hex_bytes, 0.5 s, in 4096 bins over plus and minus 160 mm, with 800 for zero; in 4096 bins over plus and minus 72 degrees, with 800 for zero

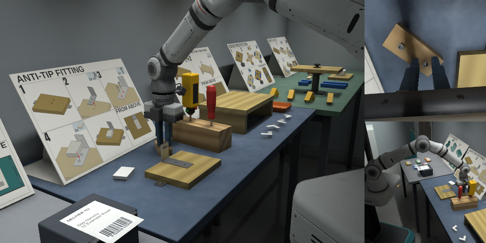R -59 343 959, -1 100 0, 85 1 -53, 19. Base. Camera 1179, 0 28 96, 100 1 0

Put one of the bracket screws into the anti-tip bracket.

7F68027FE800800800FD8800800800
